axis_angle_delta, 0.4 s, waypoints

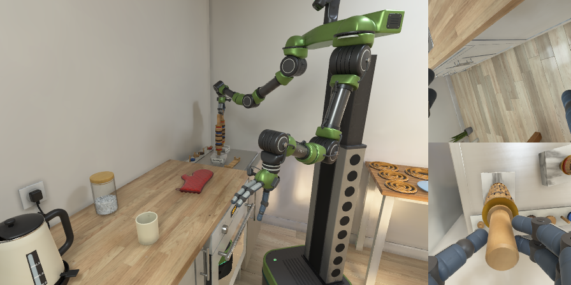R 380 -818 1211, 1 1 -100, 56 83 1, 23, tips 0 -20 144, 12 21 146, -12 19 146. L 583 463 1096, 61 29 -74, -66 -32 -68, 126, tips 0 75 145, 12 -74 147, -12 -74 147. Base. Camera 816 1083 1513, -18 -94 -28, -98 19 -1

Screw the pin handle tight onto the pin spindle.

right position: 0.1 -0.1 -0.2; rotation: -0.02 0.00 1.00 43.3; gripper: 1.2; thumb: 0.0 0.9 -0.2; index: 0.0 -0.8 -0.2; middle: 0.0 -0.7 -0.2
left position: 0.0 -0.1 0.0; rotation: 0.72 -0.69 -0.02 0.1
